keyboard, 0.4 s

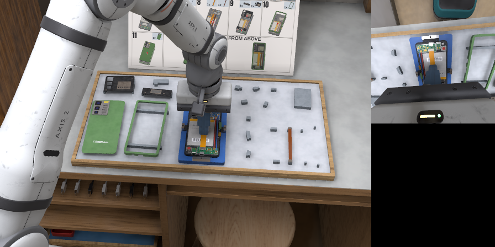R 30 868 820, 0 100 0, -100 0 8, 0. Base. Camera 912, -1 72 69, 100 1 0

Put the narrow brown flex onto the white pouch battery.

> d36 r18 s6 z17
